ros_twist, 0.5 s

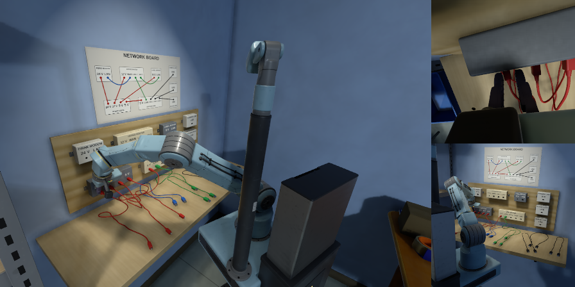R 457 545 979, 38 17 -91, 36 -93 -2, 19. Base. Camera -395 556 1496, 76 -54 -36, -56 -83 6

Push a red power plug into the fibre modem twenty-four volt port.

twist: {linear: {x: -0.143, y: -0.059, z: 0.047}, angular: {x: 0.00, y: -0.02, z: 0.97}}
gripper: {position: 0.019}
cmd_vel: {linear: {x: 0.000, y: 0.000}, angular: {z: 0.000}}
